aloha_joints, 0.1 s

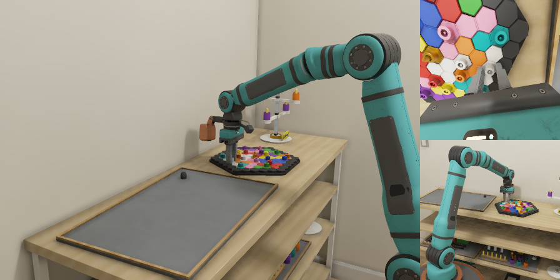R joints 37 15 100 0 65 -16, 635 -426 30, 0 0 -100, 35 94 0, 26. Camera 433 1058 511, 18 -95 -26, -98 -19 0
[0.638, 0.255, 1.745, 0.002, 1.136, -0.283, 0.23]

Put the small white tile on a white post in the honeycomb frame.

[0.638, 0.250, 1.735, 0.002, 1.149, -0.284, 0.30]
